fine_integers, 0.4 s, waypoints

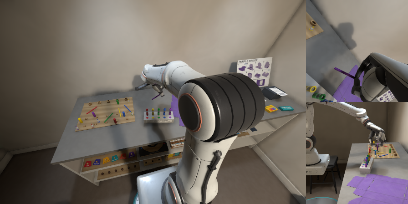R 626 -88 997, -7 -44 -90, 98 -18 1, 0, tips 25 54 154, 27 77 156, 9 63 92, -14 60 82, -31 59 74. Base. Camera 21 137 1519, 70 -17 -69, -24 -97 0
62575,-8758,99727,21526,17883,-4865,0,2453,5407,15414,2671,7654,15644,933,6338,9166,-1387,5973,8153,-3100,5871,7380,0,0,0

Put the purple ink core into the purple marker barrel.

58401,-10871,101861,19366,14449,-9441,0,2505,5636,15296,2711,7441,15514,933,6346,9165,-1436,5929,8169,-3022,5836,7426,-9,10,0
